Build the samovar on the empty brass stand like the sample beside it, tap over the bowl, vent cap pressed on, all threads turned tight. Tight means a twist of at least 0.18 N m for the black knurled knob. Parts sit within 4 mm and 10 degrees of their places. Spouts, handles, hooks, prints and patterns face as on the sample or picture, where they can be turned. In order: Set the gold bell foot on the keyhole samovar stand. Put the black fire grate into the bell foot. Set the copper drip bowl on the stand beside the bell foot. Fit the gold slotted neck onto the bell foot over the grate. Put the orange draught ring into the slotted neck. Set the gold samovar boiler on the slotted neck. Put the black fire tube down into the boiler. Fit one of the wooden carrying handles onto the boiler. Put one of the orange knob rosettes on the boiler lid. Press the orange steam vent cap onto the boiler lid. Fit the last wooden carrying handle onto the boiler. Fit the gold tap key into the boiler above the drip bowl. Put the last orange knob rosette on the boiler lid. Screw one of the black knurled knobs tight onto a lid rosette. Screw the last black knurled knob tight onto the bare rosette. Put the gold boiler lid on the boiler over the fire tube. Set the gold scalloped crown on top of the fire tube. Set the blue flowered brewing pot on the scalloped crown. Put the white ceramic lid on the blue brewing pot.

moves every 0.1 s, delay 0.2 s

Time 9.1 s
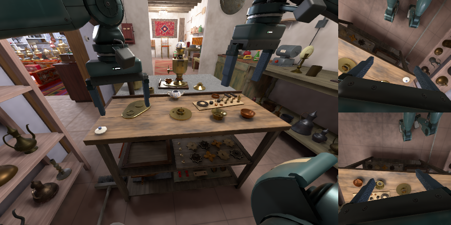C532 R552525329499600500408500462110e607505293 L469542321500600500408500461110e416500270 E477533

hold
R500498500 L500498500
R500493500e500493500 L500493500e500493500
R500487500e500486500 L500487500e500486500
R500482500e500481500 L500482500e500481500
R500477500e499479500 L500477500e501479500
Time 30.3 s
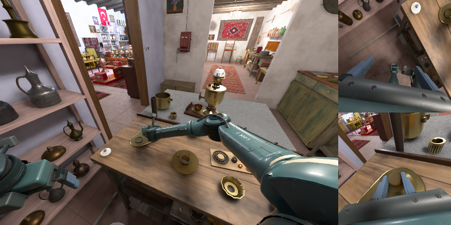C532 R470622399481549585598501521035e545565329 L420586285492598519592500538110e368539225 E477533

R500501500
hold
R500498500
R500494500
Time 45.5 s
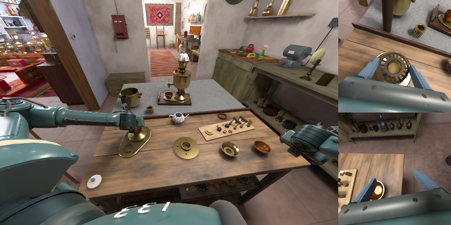C537 R638605320560575528541502409100e627550235 L450616370485575565597501522081e393549310 E524538

L500509500
L500509500
L500508500
L500507500
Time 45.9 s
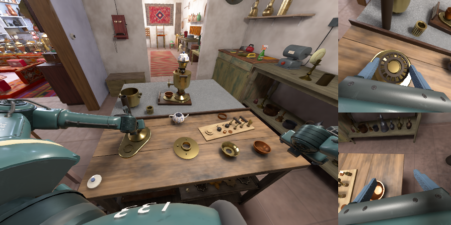C537 R638605320560575528541502409100e627550235 L451620370486574566598500522081e394550311 E524538

L500507499
L500506499
L500505500
L500503500
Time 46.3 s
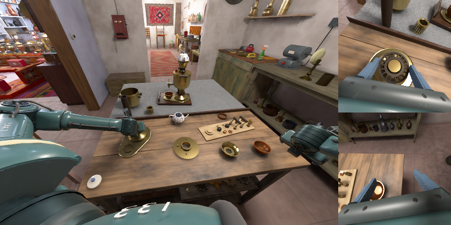C537 R638605320560575528541502409100e627550235 L451623369486574566598500522081e394551311 E524538

hold
hold
E498500
E481500
E453500
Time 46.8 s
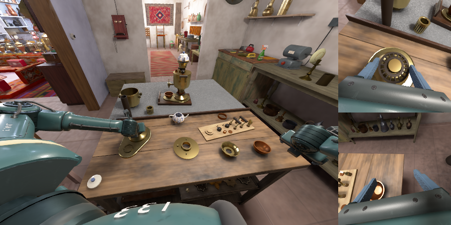C537 R637605320560575528541502409100e627550235 L450624369486574566598500522081e394551311 E524538

E426500
E413500
E421500
E448500
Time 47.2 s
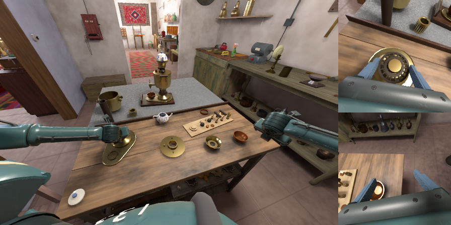C537 R610605353551575543563502422100e622550268 L416624352469574560589500546081e377551281 E509538

hold
hold
hold
hold
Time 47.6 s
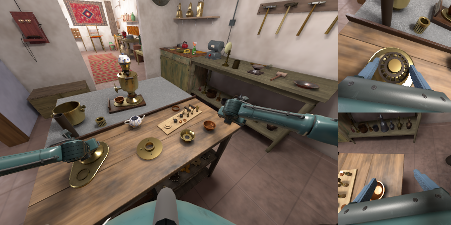C537 R586605370543575551576502435100e613550289 L396624335459574553579500561081e370551259 E498538

hold
hold
L500501500
L500502500500500500510
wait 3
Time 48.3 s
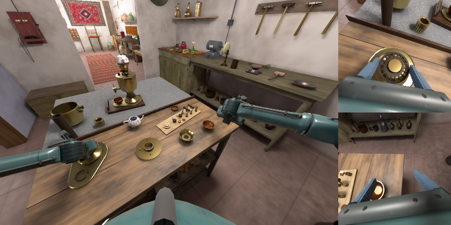C537 R586605370542575551576502435100e613550289 L395624335459574553579500561090e370551259 E498538

L500499500
R496502502 L500495500
R492504504 L500489501
R485508507 L498483505
R477513510 L497480512501500501500
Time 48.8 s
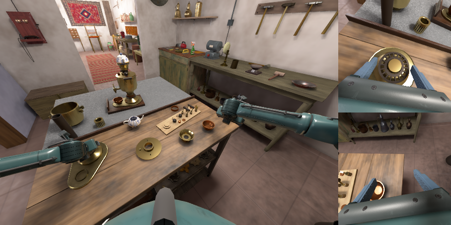C537 R584605371542575551576502435100e611551290 L396623335459574553579500561091e369551258 E498538

R470517514 L494482526502501502500
R466518516 L490487540503501503500e507498520
R468517514 L489494547503501503500e511500527
R474514512 L489499549503502503487
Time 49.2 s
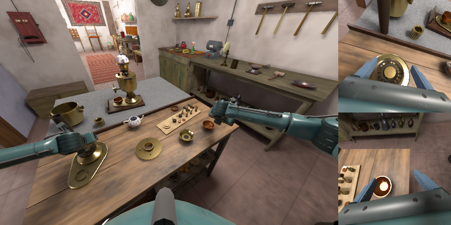C537 R574611376542575551576502435100e601555298 L393615344458572555580500561091e371549262 E498538

R483510508 L489502549504502502500
R490506504 L488504549504501502500
R495502502 L489505549504502503500
L489505547503502503500
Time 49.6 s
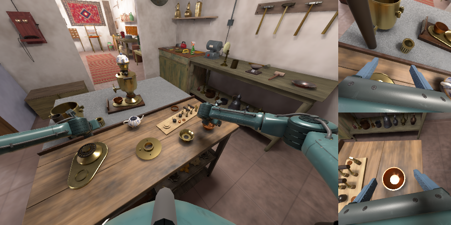C537 R564617381543575551576501435100e593558303 L388614365456568560581500559078e377551274 E498538

L490503542503501502500
L492502535503501502500
L495501524
R500500500 L497501515501501501500
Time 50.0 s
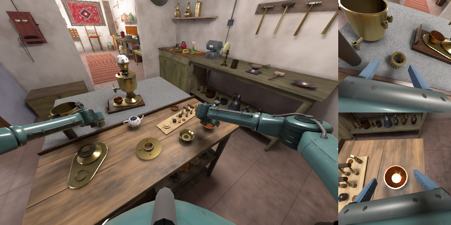C537 R563617381542575551576502435100e592558303 L384616385455563563582500558078e386555285 E498538

L498500507
hold
hold
hold
